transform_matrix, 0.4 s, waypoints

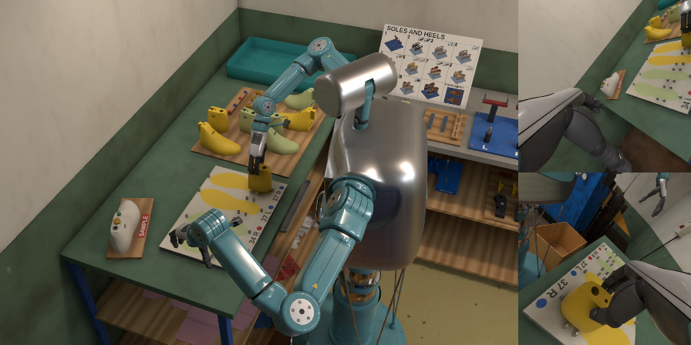R 401 -208 923, 0 0 -100, 16 99 0, 34, tips 16 23 125, 21 72 125, 5 72 125. L 450 350 1099, 0 0 -100, -87 50 0, 96, tips 15 12 123, 21 -106 124, 4 -106 125. Base. Camera 41 1224 2246, 18 -72 -67, -98 -22 -3
right matrix: -0.987 0.159 0.001 0.401 0.159 0.987 -0.002 -0.208 -0.001 -0.001 -1.000 0.923; gripper: 0.034; thumb: 0.016 0.023 0.125; index: 0.021 0.072 0.125; middle: 0.005 0.072 0.125
left matrix: -0.500 -0.866 0.002 0.450 -0.866 0.499 -0.003 0.350 0.002 -0.003 -1.000 1.099; gripper: 0.096; thumb: 0.015 0.012 0.123; index: 0.021 -0.106 0.124; middle: 0.004 -0.106 0.125
base: 0.000 0.000 0.000

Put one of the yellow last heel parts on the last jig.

right matrix: -0.988 0.158 0.001 0.400 0.158 0.988 -0.002 -0.207 -0.001 -0.002 -1.000 0.913; gripper: 0.019; thumb: 0.020 0.062 0.109; index: 0.020 0.045 0.116; middle: 0.005 0.058 0.121
left matrix: -0.500 -0.866 0.002 0.450 -0.866 0.500 -0.003 0.350 0.002 -0.003 -1.000 1.099
